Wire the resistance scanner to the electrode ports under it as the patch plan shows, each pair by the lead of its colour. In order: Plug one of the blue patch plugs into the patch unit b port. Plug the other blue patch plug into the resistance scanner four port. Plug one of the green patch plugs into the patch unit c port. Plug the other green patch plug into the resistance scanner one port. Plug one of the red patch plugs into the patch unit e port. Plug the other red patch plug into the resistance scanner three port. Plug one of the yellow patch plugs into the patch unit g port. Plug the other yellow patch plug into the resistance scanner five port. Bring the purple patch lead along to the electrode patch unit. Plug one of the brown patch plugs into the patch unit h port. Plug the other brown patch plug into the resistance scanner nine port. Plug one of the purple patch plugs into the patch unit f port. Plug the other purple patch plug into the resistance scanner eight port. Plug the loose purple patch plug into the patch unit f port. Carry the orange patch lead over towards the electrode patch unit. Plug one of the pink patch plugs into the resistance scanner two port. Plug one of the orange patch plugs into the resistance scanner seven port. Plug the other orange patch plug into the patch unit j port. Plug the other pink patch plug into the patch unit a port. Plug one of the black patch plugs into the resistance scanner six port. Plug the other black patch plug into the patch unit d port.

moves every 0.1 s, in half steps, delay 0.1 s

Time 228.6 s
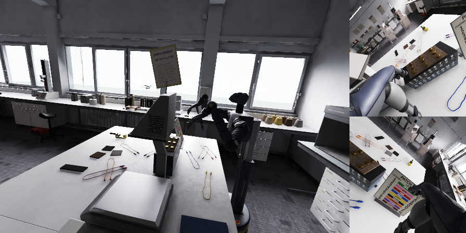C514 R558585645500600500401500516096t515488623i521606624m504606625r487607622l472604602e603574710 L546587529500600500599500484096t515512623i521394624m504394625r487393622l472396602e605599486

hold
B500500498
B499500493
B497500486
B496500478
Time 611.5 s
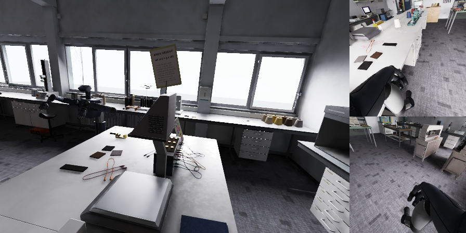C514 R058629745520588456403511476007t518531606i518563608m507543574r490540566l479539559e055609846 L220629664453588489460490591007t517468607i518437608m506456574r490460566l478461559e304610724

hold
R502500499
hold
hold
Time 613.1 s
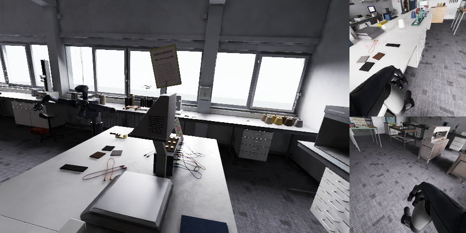C514 R057629721523588458405510469007t518531606i518563608m507543574r490540566l479539559e047608826 L224629653454588486454490588007t517468607i518437608m506456574r490460566l478461559e303610719

B542500518
B547500522
B550500525
R501500496 L501502497 B553500528
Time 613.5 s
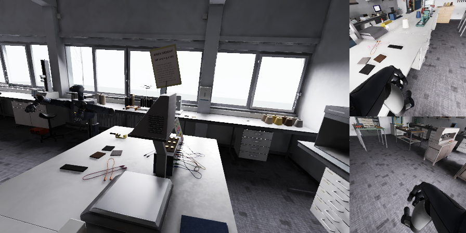C514 R056629695526588460408510463007t518531606i518563608m507543574r490540566l479539559e039608799 L227629638455588483448490585007t517468607i518437608m506456574r490460566l478461559e302610710

B557500531
B560501534
B563501537
B565501538
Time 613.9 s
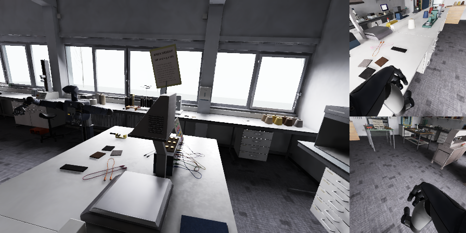C514 R058629659530588463412510454007t518531606i518563608m507543574r490540566l479539559e031608762 L234629620457588478440490579007t517468607i518437608m506456574r490460566l478461559e301610699

B567501540
B569502542
R502500500 B571502543
B573502543
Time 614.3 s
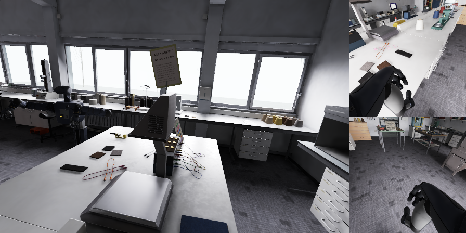C514 R065629616534588466418510444007t518531606i518563608m507543574r490540566l479539559e026608717 L244629599460588474431490571007t517468607i518437608m506456574r490460566l478461559e301610685

L502500500 B574503544
B574503544
B574503543
B574503542
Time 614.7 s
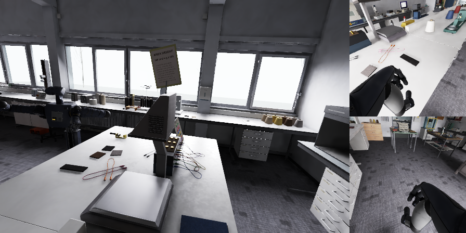C514 R079629571538588471426511434007t518531606i518563608m507543574r490540566l479539559e027608666 L259629577464588469422490562007t517468607i518437608m506456574r490460566l478461559e304610672

B574503543
B574503542
B573503542
B572503541
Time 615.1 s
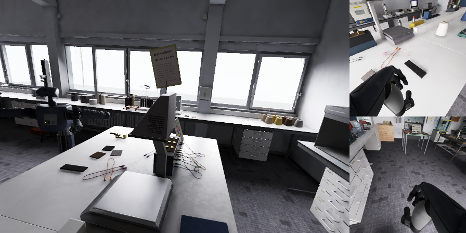C514 R098629529542588477435511424007t518531606i518563608m507543574r490540566l479539559e034608616 L276629559468588464414490551007t517468607i518437608m506456574r490460566l478461559e308610658

B570503540
B568503539
B566502537
B564502535
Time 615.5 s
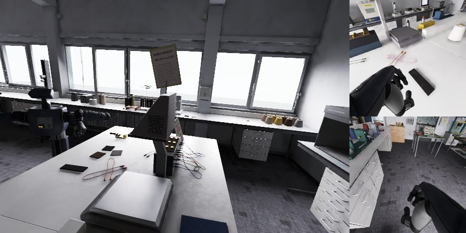C514 R122629491544588482445511417007t518531606i518563608m507543574r490540566l479539559e047608569 L294629543473588460409490540007t517468607i518437608m506456574r490460566l478461559e314610645

L500500500 B561502535
B558502534
B555502531
B552502530
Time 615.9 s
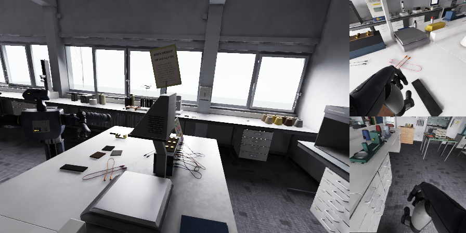C514 R145629462546588487454511412007t518531606i518563608m507543574r490540566l479539559e063608531 L311629531477588458405490530007t517468607i518437608m506456574r490460566l478461559e320610634

B548502527
B544501524
B540501521
B536501520
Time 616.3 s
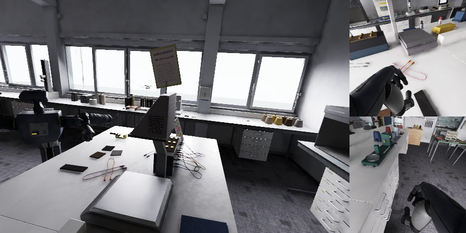C514 R165629440547588490462511408007t518531606i518563608m507543574r490540566l479539559e079608501 L326629523481588456403490522007t517468607i518437608m506456574r490460566l478461559e326610626

B531501518
R496498503 L499498502 B526501515
B522501512
L497498501 B518501509
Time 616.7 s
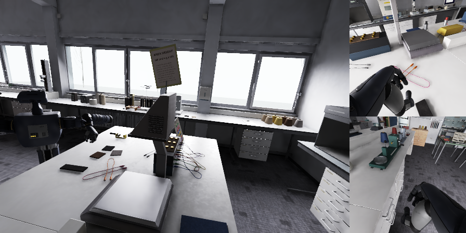C514 R179629428547588493467511406007t518531606i518563608m507543574r490540566l479539559e090608483 L335629519483588455402490517007t517468607i518437608m506456574r490460566l478461559e330610622

R499500502 B513501507
B507501505
B503501503
hold
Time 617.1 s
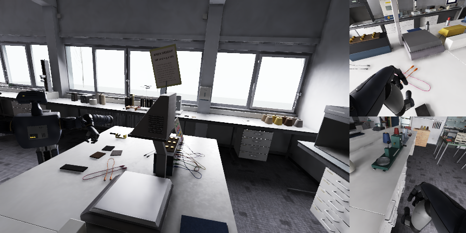C514 R184629423547588494468511406007t518531606i518563608m507543574r490540566l479539559e095608476 L338629516484588455402490516007t517468607i518437608m506456574r490460566l478461559e332610619

hold
hold
hold
hold
